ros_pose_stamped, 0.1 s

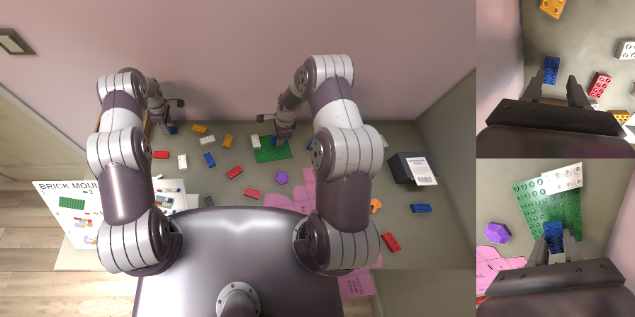R 493 -169 67, -1 -1 -100, 99 13 -1, 30. L 563 303 58, 1 0 -100, -100 3 -1, 46. Base. Head 0 63. Camera 7 1 846, 45 0 -89, 0 -100 0
right_pose: {position: {x: 0.4928, y: -0.1686, z: 0.0665}, orientation: {x: 0.660, y: 0.751, z: -0.005, w: 0.000}}
right_gripper: {position: 0.0302}
left_pose: {position: {x: 0.5634, y: 0.3034, z: 0.0577}, orientation: {x: -0.697, y: 0.717, z: -0.003, w: 0.001}}
left_gripper: {position: 0.0462}
base: {forward: 0.0000, left: 0.0000, turn_left: 0.000}
head: {pan: -0.001, tilt: 1.099}

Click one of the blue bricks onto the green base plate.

right_pose: {position: {x: 0.5229, y: -0.1312, z: 0.0626}, orientation: {x: 0.651, y: 0.759, z: 0.001, w: 0.001}}
right_gripper: {position: 0.0204}
left_pose: {position: {x: 0.5635, y: 0.3034, z: 0.0576}, orientation: {x: -0.697, y: 0.717, z: -0.003, w: 0.001}}
base: {forward: -0.0001, left: 0.0001, turn_left: 0.000}
